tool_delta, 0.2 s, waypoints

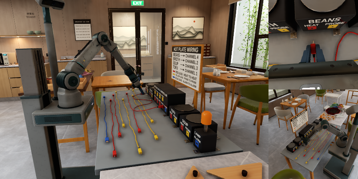R 61 396 1458, 49 87 8, 17 -1 -99, 14. Base. Camera 441, -1 24 97, 100 3 0

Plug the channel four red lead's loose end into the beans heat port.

R500501505499500502486 B500500500
